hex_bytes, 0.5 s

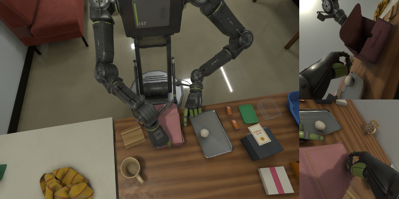R -4 810 206, -13 97 18, 56 22 -79, 0, tips 33 78 95, 29 110 121, 5 40 64, -10 37 59, -22 37 55. L 163 822 296, 12 70 -70, 44 60 67, 0, tips 33 -78 94, 29 -110 121, 5 -40 64, -10 -38 59, -22 -38 54. Base. Camera 876, -6 89 45, 100 6 0

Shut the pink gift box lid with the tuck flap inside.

80980C8157E17FF7FFFFF80080080080080080080080080080080080080080080059A79E487800800800FFF800800800800800800800800800800800800800800800800800800
